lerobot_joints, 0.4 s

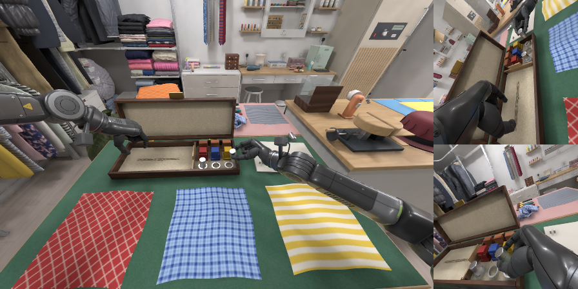R joints 64 55 -62 112 42 -27 99, 573 -98 889, 19 87 -46, 98 -17 8, 12, tips 15 27 125, 15 63 126, 7 44 69, -10 41 61, -22 40 55. L joints -30 136 29 96 -39 33 136, 569 259 927, 15 10 -98, -57 82 -1, 26, tips 15 -19 124, 15 -75 125, 6 -43 74, -10 -40 66, -21 -39 59. Torso joints 179. Base. Head -3 30. Camera 170 -5 1269, 77 -4 -64, -5 -100 1
{"right_j1.pos": 63.8, "right_j2.pos": 54.7, "right_j3.pos": -61.8, "right_j4.pos": 112.2, "right_j5.pos": 42.0, "right_j6.pos": -27.1, "right_j7.pos": 98.8, "right_grip.pos": 12, "right_thumb_x.pos": 15.2, "right_thumb_y.pos": 26.8, "right_thumb_z.pos": 124.9, "right_index_x.pos": 15.4, "right_index_y.pos": 63.2, "right_index_z.pos": 126.0, "right_middle_x.pos": 6.9, "right_middle_y.pos": 43.6, "right_middle_z.pos": 69.0, "right_ring_x.pos": -9.7, "right_ring_y.pos": 41.4, "right_ring_z.pos": 60.7, "right_little_x.pos": -21.6, "right_little_y.pos": 40.1, "right_little_z.pos": 54.9, "left_j1.pos": -30.4, "left_j2.pos": 135.6, "left_j3.pos": 28.8, "left_j4.pos": 95.9, "left_j5.pos": -38.7, "left_j6.pos": 32.6, "left_j7.pos": 135.9, "left_grip.pos": 27, "left_thumb_x.pos": 14.6, "left_thumb_y.pos": -18.5, "left_thumb_z.pos": 124.3, "left_index_x.pos": 15.1, "left_index_y.pos": -75.0, "left_index_z.pos": 125.4, "left_middle_x.pos": 6.2, "left_middle_y.pos": -43.5, "left_middle_z.pos": 74.4, "left_ring_x.pos": -10.2, "left_ring_y.pos": -40.1, "left_ring_z.pos": 66.3, "left_little_x.pos": -21.4, "left_little_y.pos": -39.2, "left_little_z.pos": 59.5, "t1.pos": 178.5, "forward.pos": 0.0, "left.pos": 0.0, "turn_left.pos": 0.0, "pan.pos": -2.9, "tilt.pos": 30.0}

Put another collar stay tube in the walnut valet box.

{"right_j1.pos": 67.2, "right_j2.pos": 54.4, "right_j3.pos": -71.1, "right_j4.pos": 105.3, "right_j5.pos": 57.9, "right_j6.pos": -10.8, "right_j7.pos": 89.6, "right_grip.pos": 0, "right_thumb_x.pos": 15.8, "right_thumb_y.pos": 33.8, "right_thumb_z.pos": 123.6, "right_index_x.pos": 16.1, "right_index_y.pos": 56.5, "right_index_z.pos": 124.8, "right_middle_x.pos": 6.8, "right_middle_y.pos": 43.5, "right_middle_z.pos": 68.8, "right_ring_x.pos": -9.8, "right_ring_y.pos": 41.5, "right_ring_z.pos": 60.6, "right_little_x.pos": -21.3, "right_little_y.pos": 39.5, "right_little_z.pos": 55.6, "left_j1.pos": -30.4, "left_j2.pos": 135.5, "left_j3.pos": 28.7, "left_j4.pos": 95.9, "left_j5.pos": -38.7, "left_j6.pos": 32.5, "left_j7.pos": 135.9, "left_grip.pos": 27, "left_thumb_x.pos": 14.8, "left_thumb_y.pos": -18.9, "left_thumb_z.pos": 124.3, "left_index_x.pos": 15.1, "left_index_y.pos": -74.6, "left_index_z.pos": 125.4, "left_middle_x.pos": 6.1, "left_middle_y.pos": -43.4, "left_middle_z.pos": 74.4, "left_ring_x.pos": -10.4, "left_ring_y.pos": -40.7, "left_ring_z.pos": 66.4, "left_little_x.pos": -21.1, "left_little_y.pos": -39.2, "left_little_z.pos": 59.5, "t1.pos": 178.5, "forward.pos": -0.1, "left.pos": -0.2, "turn_left.pos": 0.0, "pan.pos": -2.9, "tilt.pos": 30.0}
